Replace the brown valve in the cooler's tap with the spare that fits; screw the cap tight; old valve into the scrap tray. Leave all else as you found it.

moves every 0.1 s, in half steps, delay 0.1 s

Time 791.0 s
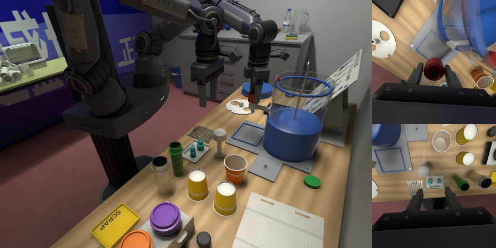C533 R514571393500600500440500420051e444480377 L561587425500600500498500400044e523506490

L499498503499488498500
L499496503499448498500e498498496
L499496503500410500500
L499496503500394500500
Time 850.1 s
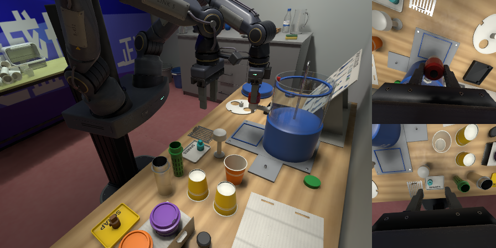C533 R514572392500600500440500420050e444479379 L561588425501600499549501587043e512497479

L496498502504602498500
L496498502504602498500
L496498502504602498500
L496498502504604498500
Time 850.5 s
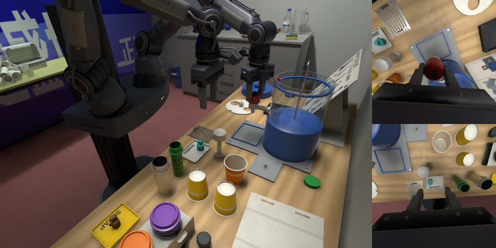C533 R514572392500600500440500420050e444479379 L561588425500600499596500529043e516499483

L496498502503604496500
L496498502503602496500e518518514
L496498502503602496500
L498498501501598497500
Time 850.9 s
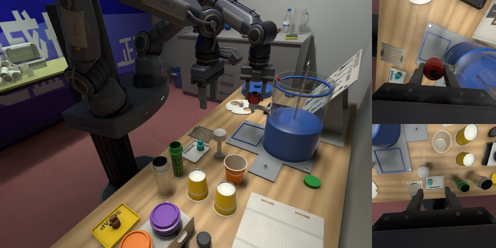C533 R514572392500600500440500420050e444479379 L561588425500600500589500454043e519502486

L498498501501576497500
L498498501501552497500
L498498501500542500500
L498498501500538500500
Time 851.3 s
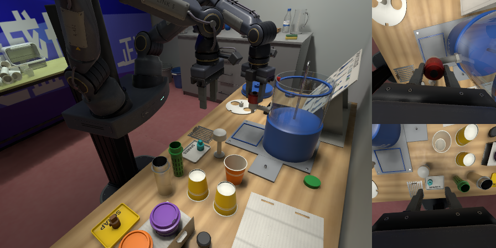C533 R514572393500600500440500420050e444479379 L561588425501600500554500416043e521504489

L498498501500540500500
L498498501500540500500
L498498501500540500500
L498498501500540500500
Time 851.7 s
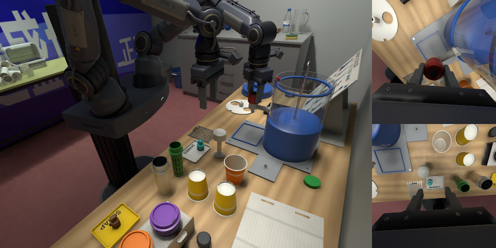C533 R514572392500600500440500420050e444479379 L561588425501600500527500404043e522505490

L498498501500542500500
L498498501502540499500
L498498501502526499500
hold
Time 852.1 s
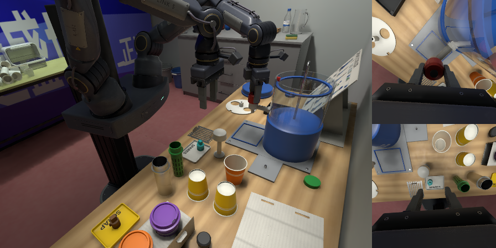C533 R514572393500600500440500420050e444479379 L561588425501600500500500400043e523506490

L498498501
hold
L498498501500502500516
hold
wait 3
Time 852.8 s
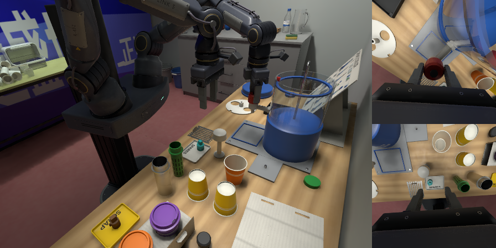C533 R514572392500600500440500420050e444479379 L561588425501600500499500400054e523506490

hold
L499494503500502500506
L499478503
L497458504498500501540
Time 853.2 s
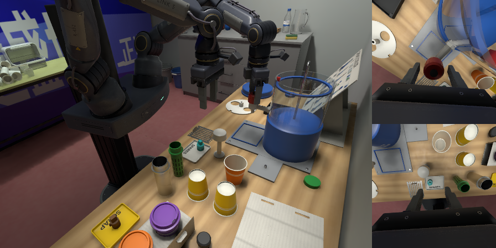C533 R514572392500600500440500420050e444479379 L561587425501600501498501400065e523506490

L498442505498498501540
L503438516498498501532
L510452544500492500500
L517470574500482500500
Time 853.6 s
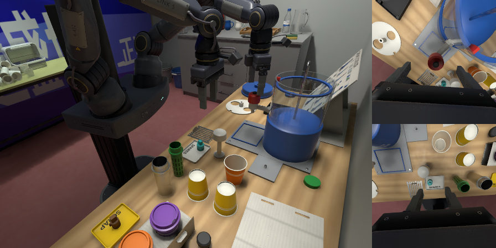C533 R514572392500600500440500420050e444479379 L561575427500600499499499400110e521502493

L522484589500478500500
L523490593500480500500
L524490595500480500500
L522490594500480500500
